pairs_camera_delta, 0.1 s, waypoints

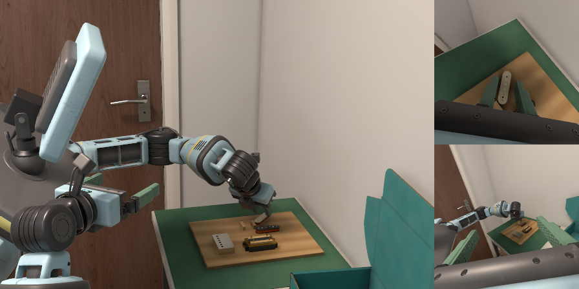R -165 73 1008, 43 -24 87, 90 13 -41, 110. L 123 179 1547, 33 57 75, 83 20 -52, 31. Camera 1552, 1 -94 -35

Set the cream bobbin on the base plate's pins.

R: position x=+0 y=+0 z=+0 | L: position x=+0 y=+17 z=+7 rotation rx=+0.1 ry=-0.1 rz=-0.3
